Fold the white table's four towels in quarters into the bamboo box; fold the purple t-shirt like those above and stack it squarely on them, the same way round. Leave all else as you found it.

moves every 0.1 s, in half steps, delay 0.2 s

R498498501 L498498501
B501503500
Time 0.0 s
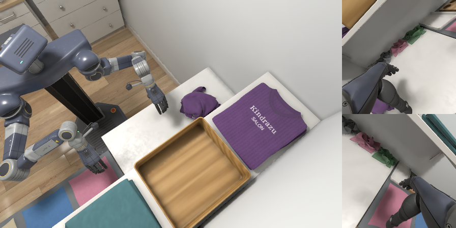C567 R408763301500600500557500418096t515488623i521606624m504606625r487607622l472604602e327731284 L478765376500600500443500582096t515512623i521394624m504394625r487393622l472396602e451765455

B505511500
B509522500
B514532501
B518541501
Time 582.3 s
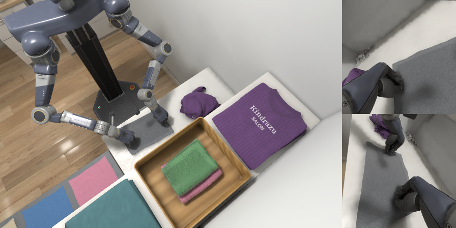C567 R436812341500600500599500488000t515542624i521551626m504549625r487551622l472553609e335747357 L483812367500600500427500568000t515458624i521448626m504450625r487449622l473447609e490752460

Rt502518493i499488495m500495498 Lt503479491i499515494m501505498
Rt502519492i499487495 L500502502
Lm500504498
Rm500495498 Li495511495
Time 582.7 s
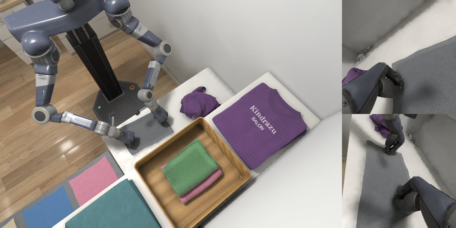C567 R436813341500600500599500488000t514543623i521550626m504548625r487548622l472550609e335748358 L483813367500600500427500568000t514456623i522450625m504451624r487453622l472451609e490752460

Rt503517493 Li494509496
hold
R500502502i496488495 L500502500
R500504500500500498500t503518492m501495497 L500504498i498511495m501505498
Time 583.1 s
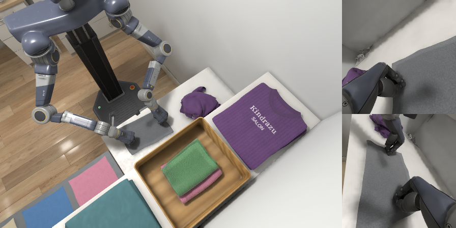C567 R436813341500600500599500488000t514544623i523548625m503548625r487547622l472549609e335748358 L482813367500600500427500568000t514452622i523453625m504451625r487453622l473451609e490752460

R498502501500502498500 L501504496500502500500
R495502505500506500500i501486494 L503502495500506500500
R493504513500512500500 L504502491500514500500
R489504520500520500500 L505504487500520500500
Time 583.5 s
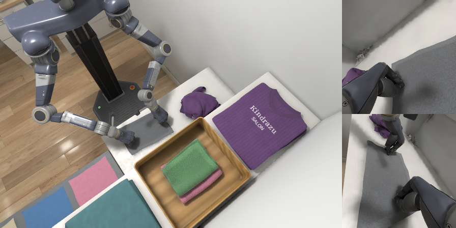C567 R436813341501600500599499486000t512544623i517550625m503548625r487547622l472549609e335748358 L483813367500600500428500569000t513452622i521453624m504450625r487453622l473451609e490751459

R487504528500524502500 L506502483500524500500
R487504530501526502500 L505502481500526502500
R488504530502528500500 L505504479500528502500
R490504531500530500500 L503504478500530500500
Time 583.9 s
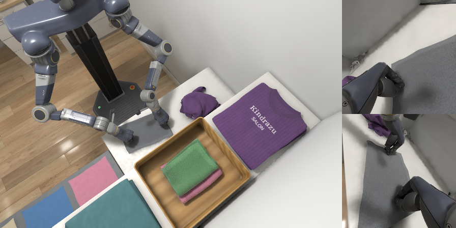C567 R434814345500600500596500472000t512545623i518551626m503548625r487547622l472549609e331754364 L484813363500600500440500580000t513452622i521453624m504450625r487453622l473451609e492749459

R490504531500530500500 L501504478500530500500
R492504531502528500500 L499502477500528500500
R494504532502528500500 L499502477500528500500
R495504530500530502500 L497504477500530502500
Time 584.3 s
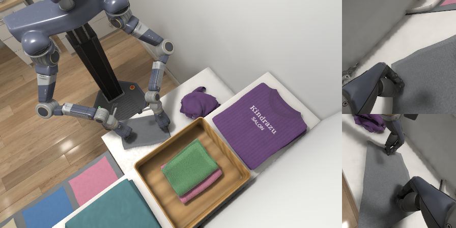C567 R432814350501600500589499454000t512545623i518551626m503548625r487547622l472549609e330761372 L484813359500600500456500590000t513452622i521453624m504451625r487453622l473451609e493746457

R496504532500530502500 L496504476498530501500
R498504533502528500500 L494504476498528500500
R499504531502528500500 L491504477500528500500
R501504531500528500500 L491504477500528500500
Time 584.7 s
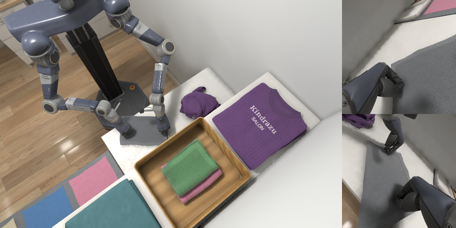C567 R431814357501600500575499434000t512545623i518551626m503548625r487547622l472549609e333769385 L484813353500600500479500598000t513452622i521453624m504451625r487453622l473451609e495741452

R503506532500528500500 L489502477500528500500
R503504532502530500500 L487504478500530500500
R505504530502530500500 L485504478500530502500
R507506531500528500500 L485504478500528502500
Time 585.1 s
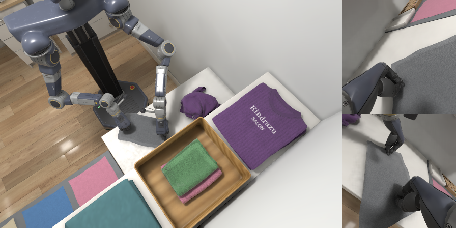C567 R431814363501600500559499419000t512545623i518551626m503548625r487547622l472549609e338774394 L482813348500600501500499600000t513452622i521453624m504451625r487453622l473451609e494738446

R507506529500528500500 L484504480500528500500
R507506529502528500500 L482504481500530500500
R509506529502528500500 L478504482500530500500
R512506528502528500500 L478504482500528500500
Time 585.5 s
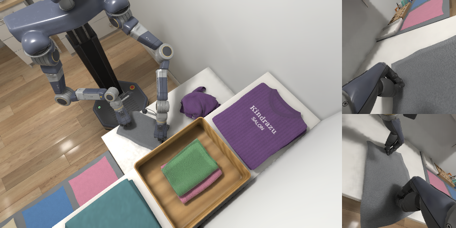C567 R433814369501600499540499408000t512545623i518551626m503548625r487547622l472549609e344775397 L480813343500600500521499598000t513452622i521453624m504451625r487453622l473451609e490739441

R512506528502530500500 L477506484500528500500
R514506526502530500500 L475504484500530502500
R516506527502528500500 L473504485500530502500
R517506525502528500500 L474506488500528500500
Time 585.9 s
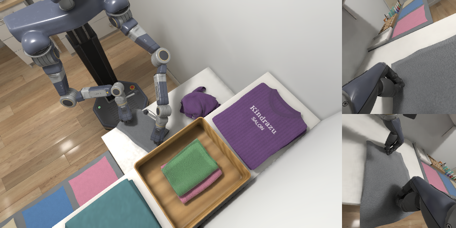C567 R435814374501600500519500402000t512545623i518551626m503548625r487547622l472549609e354774392 L476813339500600500542500591000t513452622i521454624m504451625r487453622l473451609e484740434

R513504522502526500500 L476504490500526500500
R512504517502520500500 L477504492500524500500
R509504513500514500500 L481504495500516500500
R506506510500510500500 L486504499500510500500
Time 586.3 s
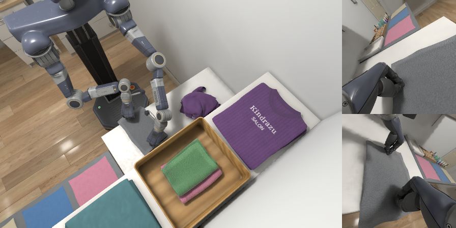C567 R438813378500600500501500400000t512545623i518551626m503548625r487547622l472549609e361772390 L471813336500600500557500582000t513452622i521454624m504451625r487453622l473451609e479739428

hold
R501504504
hold
hold
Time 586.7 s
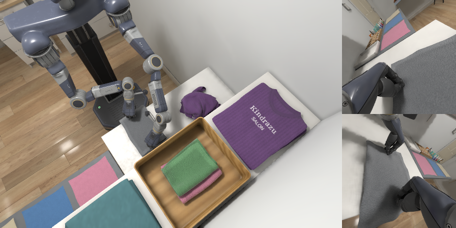C567 R440813379500600499493499400000t512545623i518551626m503548625r487547622l472549609e366771390 L469813335500600500564500577000t513452622i521454624m504451625r487453622l473451609e476738424

hold
R499494504 L498494501t504486494
R499482504t504512495i502489495m501497498r500502500l500502500 L498482501t504491496i499506497m500503498r500498500l500498500
R500466502500498498500t503496500i502501499m501509501r500508500l499510501 L497464503500498502500t503507501i500493501m500493500r500488501l499491501
R498452500499494498500t502495501i501504499m500506500r500508500l501506500 L499450504496494501500t502509502i500493501m500496500r500493500l500494500
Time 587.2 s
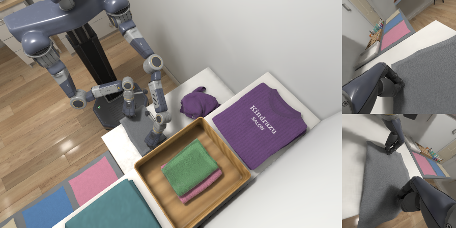C567 R440812379500600500493500400000t513545623i519551626m503549625r487547622l472549609e366771389 L469812334500600500564500577000t513451622i522453625m504450625r487453622l473451609e477738425

R495450497493484496500t502485502i501514501m500510501r500513500l500514500 L500448508491486502500t502518503i499486501m500490500r500489500l500489500
R494456492489476495500t502493502i500506501m500504500r500506500l500505499 L501454515489478503500t502512504i500492501m500496501r500496499l500495499
R492462484487472495500t501488501i500511500m500511500r500511500l499510500e467502490 L503460521489474503500t502515502i499488500m500489500r500491500l500492500e547500559
R489464477487472495500t500497500i500501500m500504500r500503500l500503500 L504464526487474503500t501504500i500496500m500496500r500496500e545498560
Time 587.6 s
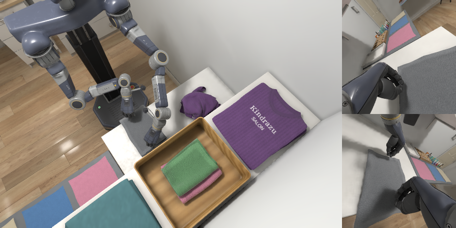C567 R440802378503600495505495400010t515534624i521561626m504558626r487559622l472562609e363771388 L469802336499600494556505583008t514464624i521441626m504441625r487441622l472440609e486738434

R488466472487472495500t500490500i500509500m500511500r500510500l500510500 L503466530486474505500t500511500i500490500m500489500r500489500l500490500e538500563
R485470468487472495500t500498500i500502500m500502500r500502500l501503500 L504468536486474505500t500502500i500498500m500498500r500497500l500496500
R484472463487472495500t500490500i500510500m500509500r500510500l501510500 L505472540486474505500t500509500i500491500m500491500r500490500l500490500
R484474463487472495500t500498500i500502500m500502500r500502500l501502500 L505474540488474505500t500503500i500498500m500498500r500498500l500497500
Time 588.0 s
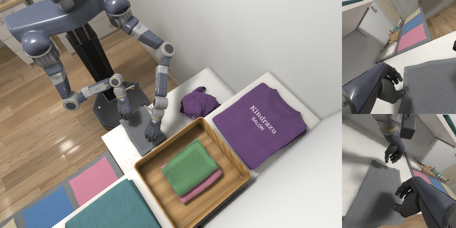C567 R438795373508599488523486404024t515527625i521566626m504567625r487567622l472569609e356772387 L471795341498599485540514591024t515473625i521434626m504433625r487433622l472432609e494737445

R483476461487472495500t500491500i500509500m500509500r500509500l500508500 L504476542488474505500t500509500i500491500m500492500r500491500l500491500
R483478461487472495500t500498500i500501500m500502500r501502500l500501500e439494497 L504478542487474503500t500503500i500498500m500498500r500498500l500498500
R483480461487472493500t500492500i500507500m500507500r501507500l500507500e439484479 L502482542487474503500t500508500i500492500m501493500r500493500l500493500
R483482461487472493500t500498500i500502500m500501500r500502500l500502500 L503482540488474505500t500502500i500498500m501498500r500498500l500498500
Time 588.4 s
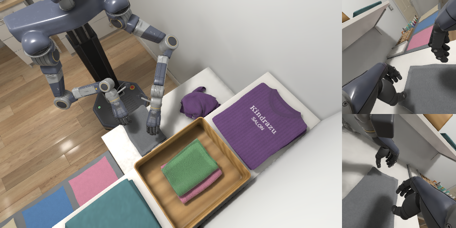C567 R435789363517597480545475415040t515520625i521574626m504574626r487575622l473576610e340772390 L472789351500596473518526595039t515480625i521426626m503426625r487425622l472423610e498742464

R484486465487474495500t500493500i500507500m500507500r500507500l500507500 L503484538488474505500t500507500i500493500m500493500r500494500l500493500
R487486470487474495500t500498500i500502500m500502500r500502500l500502500 L503486538487474503500t500502500i500498500m500498500r500498500l500498500
R489486477487472495500t500493500i500506500m500506500r500506500l500506500 L502488533487474501500t500506500i500494500m500494500r500494500l501495500e443558546
R492488484487474493500t500497500i500502500m500502500r500502500l500502499 L501488529487474503500t500503500i500497500m500497500r500497500
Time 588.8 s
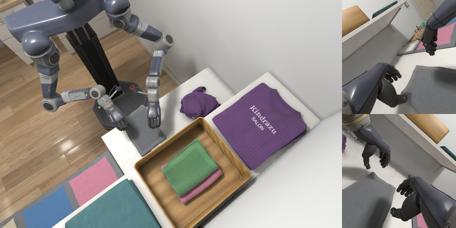C567 R433786355525594476559466427049t515515625i521579626m504579626r488580622l473582610e329768384 L473785358502594465501535594049t515485625i521421626m504421625r487421622l472418610e492752474

R492490490486482488500t500495500i500505500m500505500r500505500l500504500 L498490526482482500500t500505500i500495500m500495500r500495500l500496500
R493492494483490484500r500503500l500503500 L496492526476488496500l500497500
R494492499481496479500t500496500i500504500m501504500r500504500l500504500 L496492524473492493500t500504500i500497500m500497500r500496500l500497500
R496492499479500476500t500496500i500503500m501503500r500503500l500503499 L496492524473494493500t500503500i500497500m500497500r500497500l500497499
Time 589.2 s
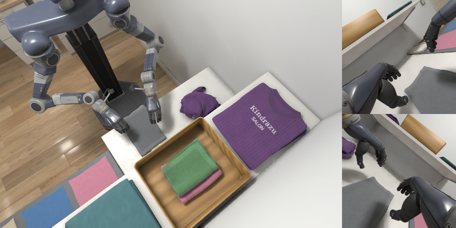C567 R431783351538588469567452443060t515510625i521584626m503584626r488585622l472587610e316761381 L473783364509587452484549586060t515490625i521415626m504416625r487415622l472413610e472767488

R496492499479502476500 L497494522471496493500
R498494500483502477500e491518562 L497494520473496493500
R500496500489500487500 L497496512483498496500e476502523
Le518492509
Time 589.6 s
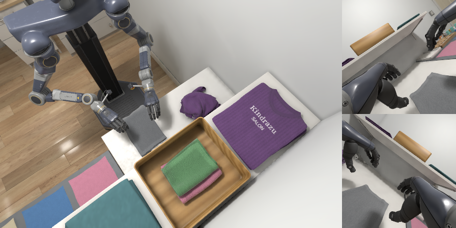C567 R431781351552574457556433451066t515506625i521587626m504587626r488587622l473587610e312765396 L472780368516574434485567572065t515493625i521413626m504413625r487412622l473413610e456772497

Le536486503
R500500502 Le541484502
Le541482502
Le543480500
